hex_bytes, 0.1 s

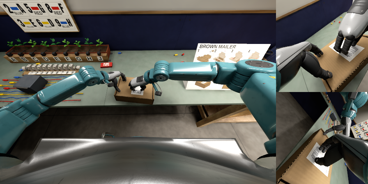R -1 476 328, 2 98 21, -99 -1 13, 31, tips 16 24 124, 21 70 126, 4 70 125. L -105 475 362, 31 95 -4, -32 6 -95, 72, tips 15 -3 124, 21 -90 125, 4 -90 125. Base. Head 0 57. Camera 565, 0 84 54, 100 0 0

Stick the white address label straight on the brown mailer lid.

8527F97F1800800800AC48008008008008008008008008008008008008008008003C6800800800800800800800800800800800800800800
